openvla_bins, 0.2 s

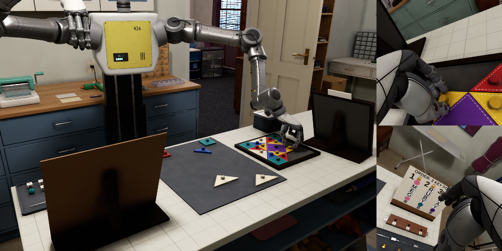R -337 -265 992, -1 93 36, 39 33 -86, 104, tips 9 -10 133, 25 112 135, 7 113 135, -11 113 131. L 454 88 1381, 0 94 35, -93 -13 34, 16, tips 16 -35 134, 26 -67 136, 7 -66 135, -11 -46 61. Base. Camera 1423, 0 -94 -35

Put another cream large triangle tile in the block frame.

128 128 128 128 128 128 255 128 128 128 128 128 128 128 128 128 128 128 128 128 122 126 128 128 128 62 128 128 128 128 129 127 128 128 128 128 128 130 128 128 128
